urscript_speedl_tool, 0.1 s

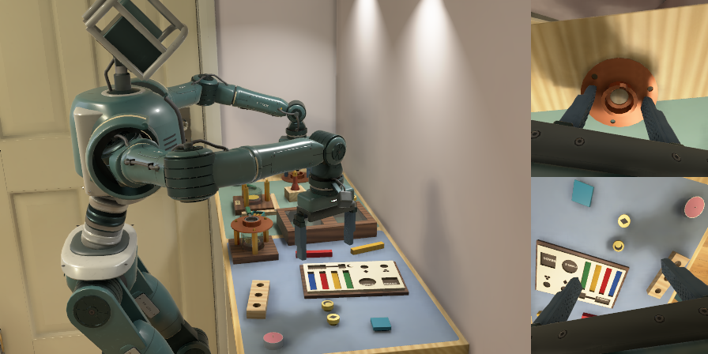R 105 587 1240, -1 100 1, -84 0 -54, 110. L 83 717 2072, 1 100 1, 98 0 -21, 63. Base. Camera 1594, -1 33 94, 100 3 0

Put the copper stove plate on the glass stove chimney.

speedl(in_tool([0.000, 0.000, 0.000, 0.00, 0.00, 0.00]), a=5) # right
rq_move(0) # right
speedl(in_tool([0.000, 0.000, 0.000, 0.00, 0.00, 0.00]), a=5) # left
rq_move(121) # left
set_base([0.000, 0.000, 0.00])
